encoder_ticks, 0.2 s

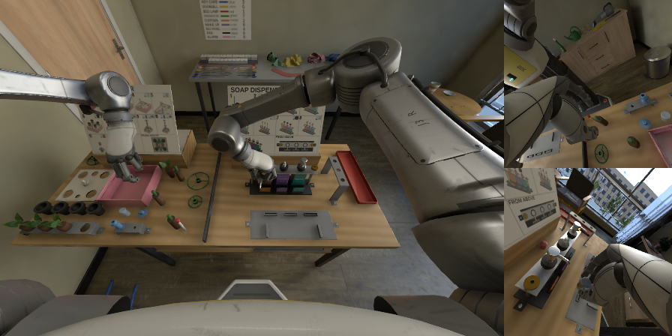R joints 98 22 -102 88 -83 98 -5, 501 -29 186, 0 1 -100, -6 -100 -1, 17, tips 16 35 134, 26 69 135, 7 67 135, -11 47 60. L joints 101 77 -122 94 -48 90 30, 464 370 272, 0 0 -100, 98 20 0, 41, tips 14 -22 134, 26 -79 136, 6 -79 135, -11 -43 71. Torso joints 790. Base. Head 0 50. Camera 133 3 684, 64 0 -77, 0 -100 0
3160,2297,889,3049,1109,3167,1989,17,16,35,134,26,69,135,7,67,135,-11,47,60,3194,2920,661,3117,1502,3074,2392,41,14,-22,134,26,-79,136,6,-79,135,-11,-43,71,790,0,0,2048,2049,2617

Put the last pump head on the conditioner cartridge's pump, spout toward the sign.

3182,2360,887,3048,1099,3183,1911,2,17,53,128,24,59,132,7,58,132,-11,47,60,3194,2920,660,3117,1502,3074,2392,41,14,-21,134,26,-79,136,6,-79,135,-11,-43,71,790,0,0,2048,2050,2617
